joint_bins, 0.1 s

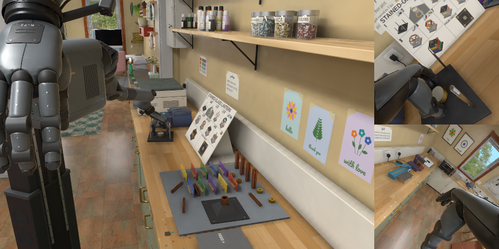R joints 62 114 -44 97 -100 91 -117, 479 -500 530, -1 0 -100, 50 -87 -1, 96, tips 17 -13 122, 29 106 123, 6 107 125, -18 107 121. L joints -31 43 55 47 88 -59 -73, 38 776 30, 0 1 -100, -93 -36 0, 57, tips 16 -10 124, 27 -83 125, 6 -83 125, -13 -40 66. Torso joints 848. Base. Camera 740 -762 660, -31 89 -32, 94 33 0

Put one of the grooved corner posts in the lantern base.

128 128 128 128 128 128 128 255 128 128 128 128 128 128 128 128 128 128 128 128 127 128 128 129 128 128 128 152 128 128 128 128 128 128 128 128 128 128 128 128 128 128 128 128
